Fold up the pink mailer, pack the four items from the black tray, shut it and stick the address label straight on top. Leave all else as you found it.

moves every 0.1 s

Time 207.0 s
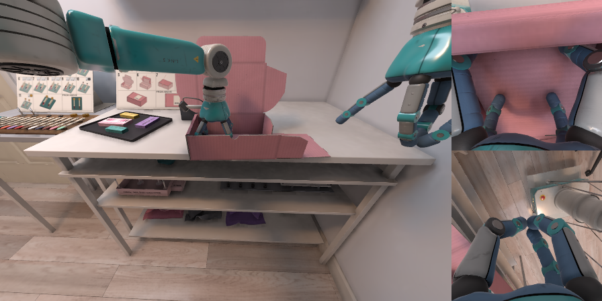C532 R568523299510597478409500458004t500492623i509500624m500509623r402500606e619466266 L492555354500600500433500574092t500553623i556500623m500448623r452500623e436492309 E512532

L507496495500498497500i497500500
L513494491500497494500
L516494489500496492500i499500500
L517494488500496492500
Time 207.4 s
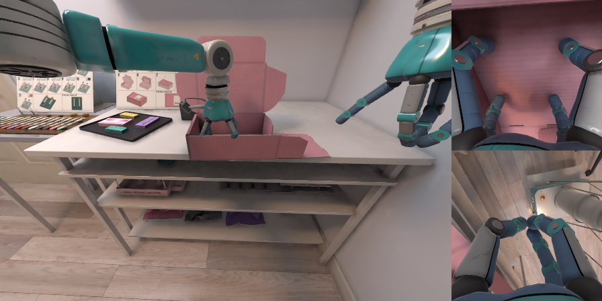C532 R568523299510597478409500458004t500492623i509500624m500509623r402500606e619466266 L497553351508600500430505571092t500553623i553500623m500447623r448500623e435493308 E512532

L517494488500496492500
L516494489500497493500
L508496489500500496500
L501498488500503498500
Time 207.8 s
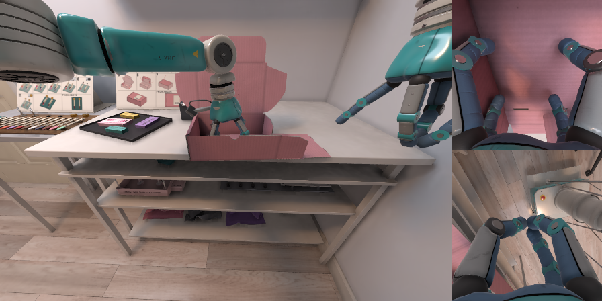C532 R568523299510597478409500458004t500492623i509500624m500509623r402500606e619466266 L504551346517599501429512569092t500553623i553500623m500447623r448500623e433494308 E512532

L497499488500505499500
L496499490500505500500
L494500500500503504500
L491501511500501507500
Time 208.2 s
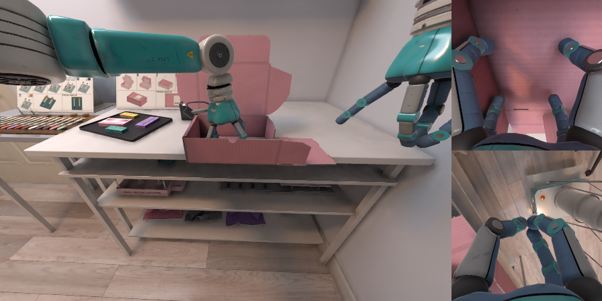C532 R568523299510597478409500458004t500492623i509500624m500509623r402500606e619466266 L502552344515599500432511573092t500553623i553500623m500447623r448500623e431495308 E512532

L490501517501501508500
L489501517501500507500
L489501517501500507500
L490501516500500508500
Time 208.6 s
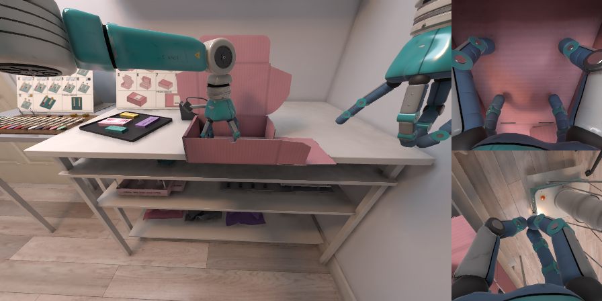C532 R568523299510597478409500458004t500492623i509500624m500509623r402500606e619466266 L497553351504600500432503573092t500553623i553500623m500447623r448500623e436492309 E512532

L494500510
hold
hold
hold
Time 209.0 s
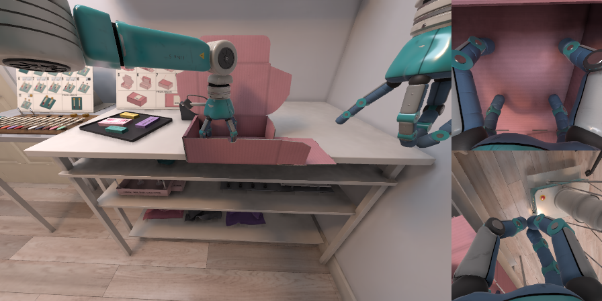C532 R568523299510597478409500458004t500492623i509500624m500509623r402500606e619466266 L495553354500600500432500573092t500553623i553500623m500447623r448500623e439491309 E512532

L500504497501499500500
L500509495501498500500
L500507496
hold
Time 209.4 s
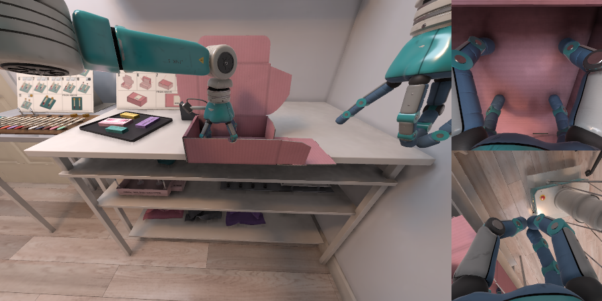C532 R568523299510597478409500458004t500492623i509500624m500509623r402500606e619466267 L496555353500600501431500572092t500553623i553500623m500448623r447500623e438492309 E512532

hold
hold
L500505498r499500500
L500508498
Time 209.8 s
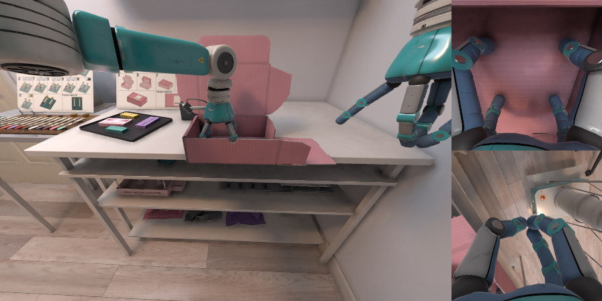C532 R568523299510597478409500458004t500492623i509500624m500509623r402500606e619466267 L495555353501600501431500572092t500553623i553500623m500448623r447500623e438492309 E512532

L500509498m500499500
L500510498
Lm500498501
hold
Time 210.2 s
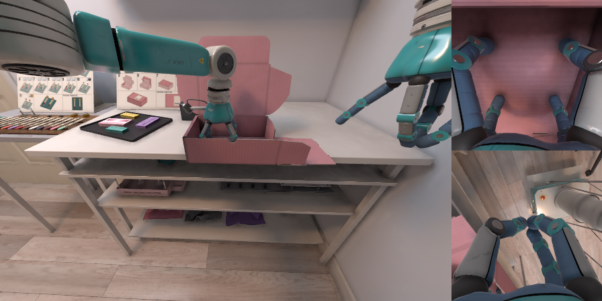C532 R568523299510597478409500458004t500492623i509500624m500509623r402500606e619466267 L496555353501600501431500572092t500553623i553500622m500448623r447500623e439492309 E512532

L500510498i500500501
hold
R498501500 Li499500502r499500501
R490514499499502500500 L500512498
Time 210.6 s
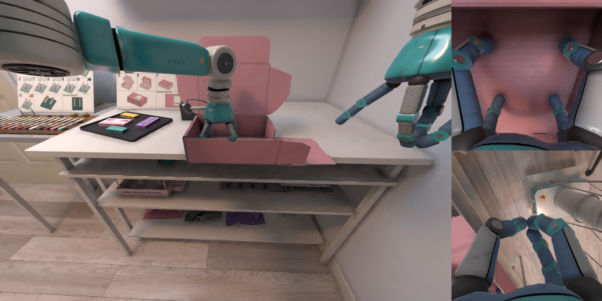C532 R568523299510597478409500458004t500492623i509500624m500509623r402500606e619466267 L496555353501600500431500572092t500553623i553500623m500448623r447500623e439492309 E512532

R481528497499504500500
R476534497499505499500 L500512498500500501500m500497501
R475534499498505499500
R475532507497507499500
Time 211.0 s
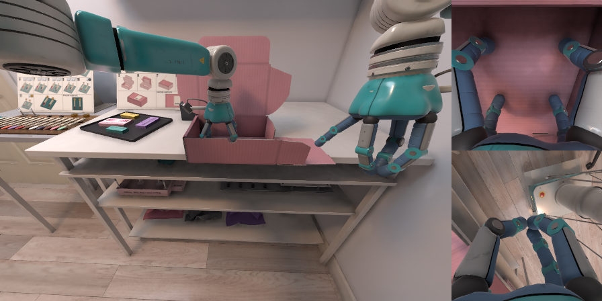C532 R559537297510596475407500464004t500492623i509500624m500509623r402500606e613474272 L496555353501600500431500572092t500553623i553500623m500448623r447500623e439492309 E512532

R478528515495506499500
R492515525496497499500
R507503531497486499500 Lr498500501
R513498533499479500500 Lm500496500
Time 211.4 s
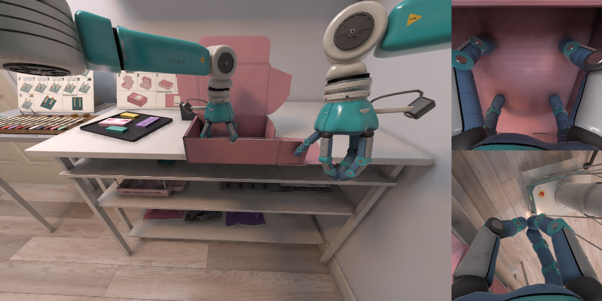C532 R555544306513595470408500460004t500492623i509500624m500509623r402500607e602479278 L496555353501600500431500572092t500553623i553500623m500448623r447500623e439492309 E512532

R512500534501475501500r501500500
R510502534504472502500r501500500 Li499500500
R507503533505471503500r499500499
R499502531504474503500r495500496
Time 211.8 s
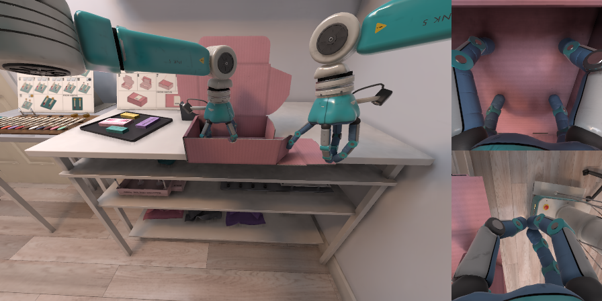C532 R559545319520596478427500432004t500492623i509500624m500509623r406500610e596478280 L496555353501600500431500572092t500553623i553500623m500448623r448500623e439492309 E512532

R489501529502476502500r495500496
R480498525500476498500r494500495 Lm500496500
R475495520498474495500r494500495
R478494516498472494500r495500495 Li499500501m500495500
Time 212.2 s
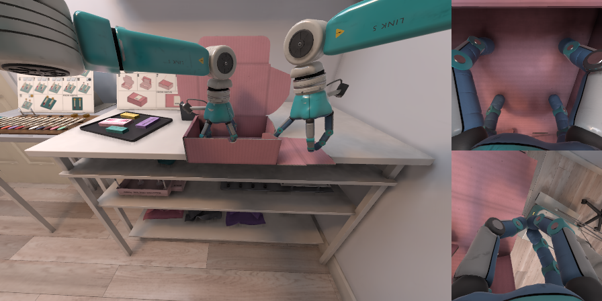C532 R553544332528595488461500408004t500492623i509500624m500509623r401500606e582477284 L496555353501600501431500572092t500553623i553500623m500448623r448500623e439492309 E512532

R487494512499474495500r498500498
R502497501500495499500r501500500 Lr497500500
R515500490501519504500r499500499
R523503482503531507500
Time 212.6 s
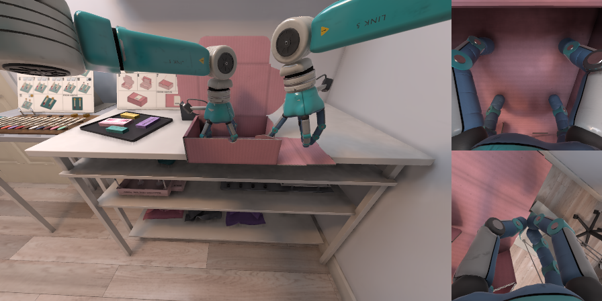C532 R552543332531595490469500405004t500492623i509500624m500509623r402500607e581476284 L496555353501600500431500572092t500553623i553500623m500447623r448500623e439492309 E512532

R525505476504532508500
R521507470506531509500r499500499 Li498500501
R515510465508529509500
R507512461511528509500 Lr496500501
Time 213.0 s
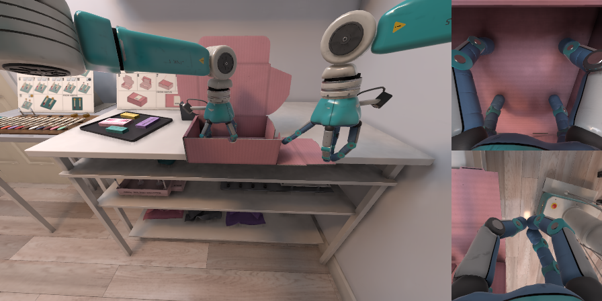C532 R560547320513599490430502429004t500492623i509500624m500509623r400500605e604478277 L496555353501600500431500572092t500553623i553500623m500447623r448500623e439492309 E512532

R501514459512527509500
R498514458512526509500 Lm500495500
R497513461511524509500
R498508475507515506500
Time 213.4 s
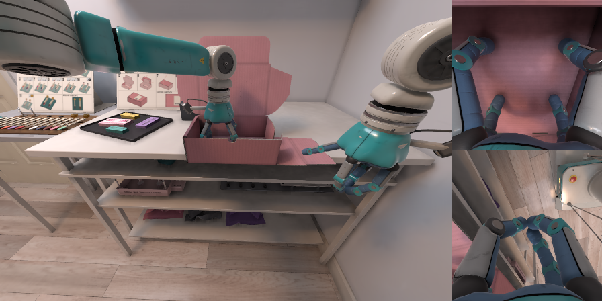C532 R560553302499600506408501460004t500492623i509500624m500509623r400500605e621483264 L496555353501600501431500572092t500553623i553500623m500447623r448500623e439492309 E512532

hold
hold
hold
hold
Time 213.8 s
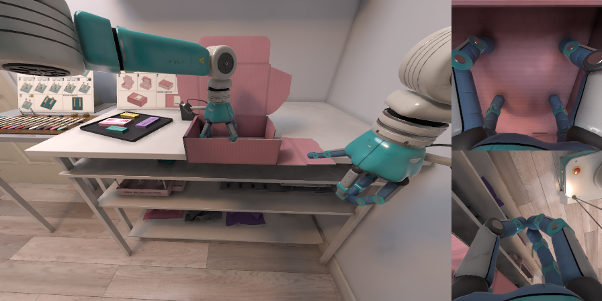C532 R560554300497600508407500464004t500492623i509500624m500509623r400500605e622484262 L496555353501600501431500572093t500553623i553500623m500447623r448500623e439492309 E512532

R500499500500500500500 Lr495500500
R497509500506504502500 Li497500502
R492526500517510505500
R490539500522511506500
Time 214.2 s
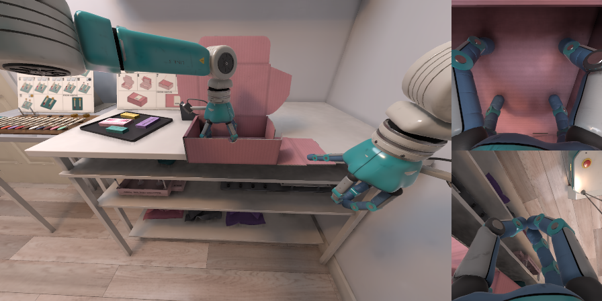C532 R558559300495598520404501471004t500492623i509500624m500509623r400500605e623489260 L496555353501600500431500572094t500553623i553500623m500446623r447500623e439492309 E512532

R490542502520508506500
R492542504517504505500e496551473 Lm500497500
R495542506515501504500e493557464 Lm500498500
R499535509513499503500e493549464
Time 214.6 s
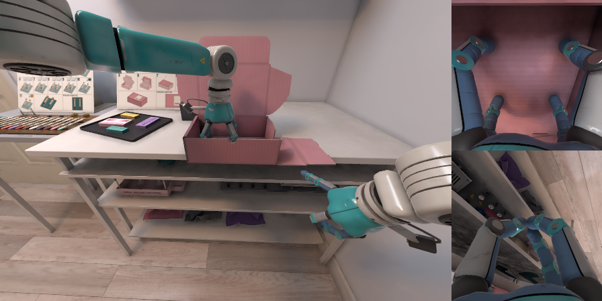C532 R554577302489589545403500478004t500492623i509500624m500509623r400500605e622510248 L496555353500600500431500572095t500553623i553500624m500445623r447500623e439492309 E512532

R503522514510495502500e496528476 Lm500499500
R505510520508493502500e500507492
R506503525506493501500 Li497500500
R505498526504494501500 Lm500500501
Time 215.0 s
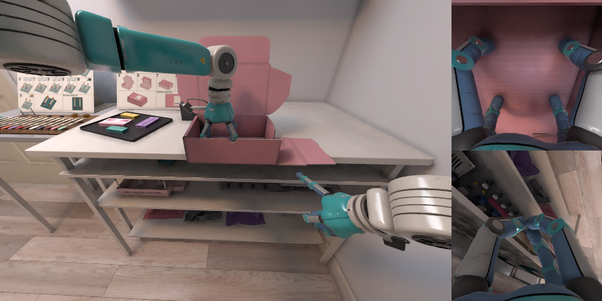C532 R556583310483582554405500469004t500492623i509500624m500509623r400500605e621516244 L496555353500600500431500572095t500553623i553500623m500445623r447500623e439492309 E512532

R503494525503495501500 Lm500501500r495500500
R503487519501496501500 Lr494500501
R502478511500497500500e506482511
R502472506497496499500 Li497500501
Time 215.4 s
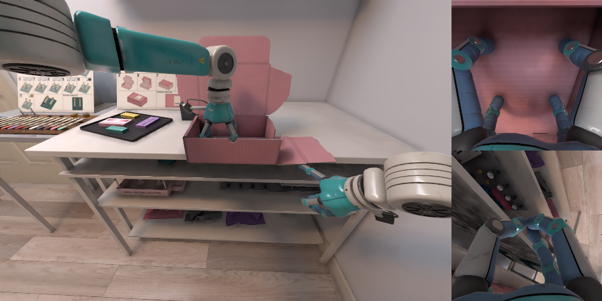C532 R557577317479581555407500463004t500492623i509500624m500509623r401500606e622510248 L496555353501600501431500572095t500553623i553500623m500445623r447500623e439492309 E512532

R503471506494494497500 Lm500502500
R504470508491491496500
R504469508490489495500r498500498 Lm500503500
R503475506491491496500 Li497500502m500503501
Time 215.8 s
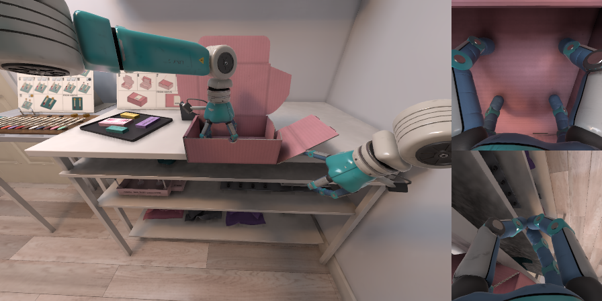C532 R558565320478588542412501453004t500492623i509500624m500509623r405500610e624496256 L496555353501600501430500572094t500553623i553500623m500445623r447500623e439492309 E512532

R501487503495495498500r497500497e499483509 Lm500503501
R500496502r497500497e499493504 Lm500503501r494500500
Rr498500497
Rr499500498 Lm500504501
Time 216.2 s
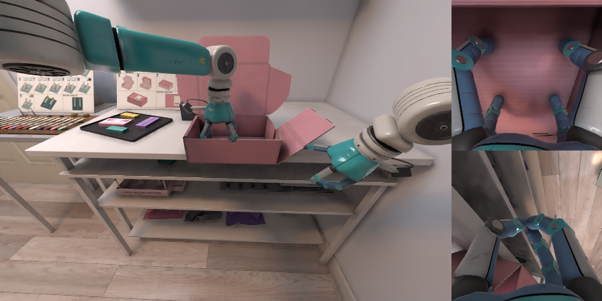C532 R559563320478590538414500449004t500492623i509500624m500509623r406500610e624492258 L496555353500600501430500572094t500553623i553500623m500446623r447500623e439492309 E512532

R503492502499497499500r500500499
R509480503496492497500r497500497
R514470504494488495500r494500495
R516467505493487494500r494500496
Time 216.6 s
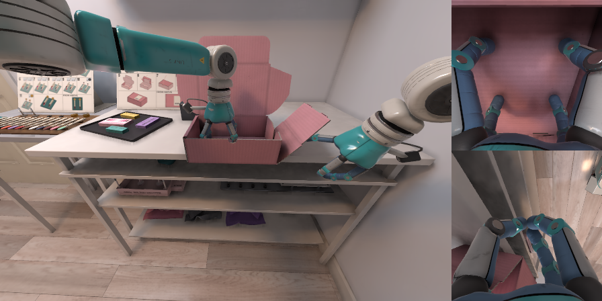C532 R562555321478593531419501441004t500492623i509500624m500509623r407500610e625485259 L496555353500600501430500572094t500553623i553500623m500446623r447500623e439492309 E512532

R514468505493487495500r495500496 Lm500505500
R512470505494487496500r494500495 Li498500501
R501475505498490499500r494500494
R483483505504493504500
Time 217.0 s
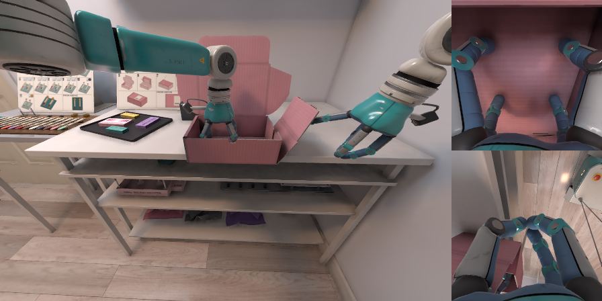C532 R566543323479596520431500428004t500492623i509500624m500509623r401500606e625476261 L496555353500600501430500572092t500553623i553500623m500447623r447500623e439492309 E512532

R470491505506495507500r499500499
R466495506506497507500r499500499e491503509
R465499507505496505500e487505512 Li498500500
R466502508504493504500
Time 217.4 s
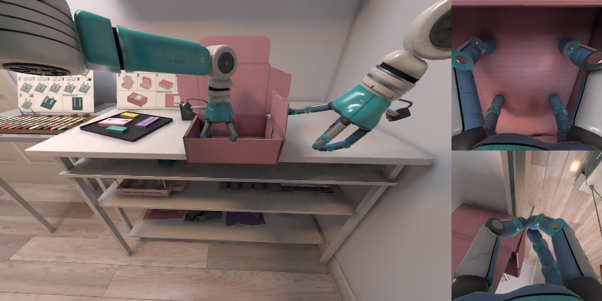C532 R552540325469591526436500423004t500492623i509500624m500509623r401500606e621478265 L496555353500600501430500572092t500553623i553500623m500447623r447500623e439492309 E512532

R471507512501489501500r499500499
R476512519498483497500 Lr494500500
R483515525496478493500
R490516529496475490500 Li498500501
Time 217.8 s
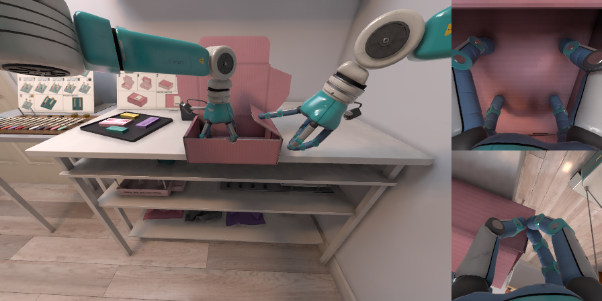C532 R542545332466593517455500411004t500492623i509500624m500509623r400500605e609482273 L496555353501600501430500572093t500553623i553500623m500447623r447500623e439492309 E512532

R496516532496476489500
R497515532497477488500
R495512528497480484500
R492508521497484477500 Lm500503501
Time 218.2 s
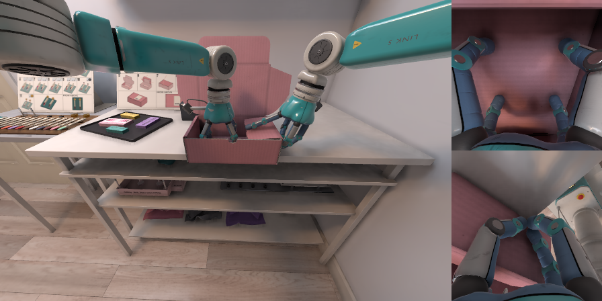C532 R540551344480598503488500401004t500492623i509500624m500509623r399500604e586484282 L496555353501600501430500572093t500553623i553500623m500447623r447500623e439492309 E512532

R492504514498489478500
R496501507500495487500
Li498500502
Rm500498499
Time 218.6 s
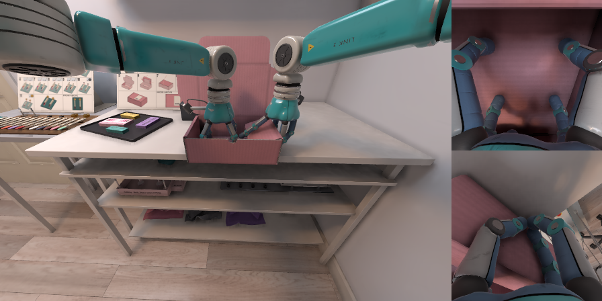C532 R538552348500600500498500400004t500492623i509500624m500509624r399500604e569482285 L496555353501600501430500572093t500553623i553500623m500447623r447500623e439492309 E512532

Rt500500501m500497499 Lm500503501
Rt500502500
Rt500506500m500501502r518500515 Li499500501
Rt500521494i504500504m500505505r544500526 Lr495500500
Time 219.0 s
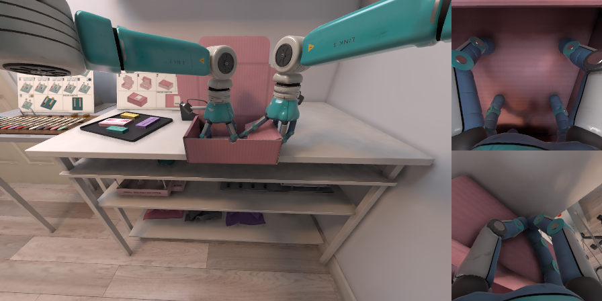C532 R538552348500600501498501400002t500493624i509500624m500509624r402500607e569482285 L496555353500600500430500572092t500553623i553500623m500447623r447500623e439492309 E512532

Rt500527489i512500507m500506505r571500525
Rt500524488i512500506m500507505r565500517
Ri502500502m500505503r544500506
Ri498500501r527500500
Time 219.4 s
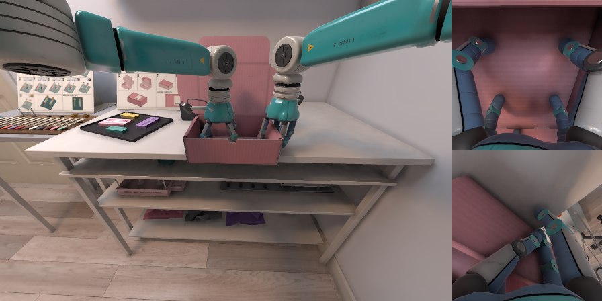C532 R538552348500600501498501400000t500516616i521500631m500522631r459500632e569482285 L496555353501600500430500572092t500553623i553500623m500447623r447500623e439492309 E512532

Rt500507494i497500500m500496499r522500499
Rt500507494m500493498r525500498
R501500502t500508493m500492498r525500498 Lm500502501
R503501504499500499500t500509493m500494499r526500497
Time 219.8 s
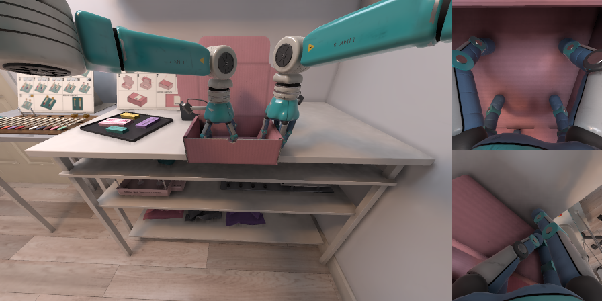C532 R538552348499600501498501400000t500518615i518500631m500522631r460500633e569482285 L496555353501600500430500572092t500553623i553500623m500447623r447500623e439492309 E512532

R503501505t500510492r529500496
Rr531500495
Rt500512487m500492499r534500494
R504501503t500512487m500491498r537500493
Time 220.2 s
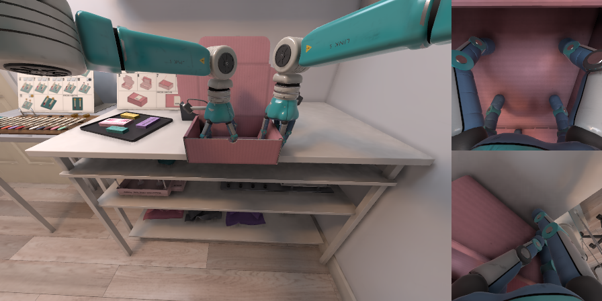C532 R538552349498600499499499400000t500520614i518500631m500526632r461500633e567483285 L496555354501600500430500572092t500553623i553500623m500447623r447500623e439492309 E512532

Rt500512486r539500491
Rt500505494i504500500m500497500r530500495 Lr496500500
Rt500478513i508500500m500520500r486500499
Rt500480512m500520500r481500498
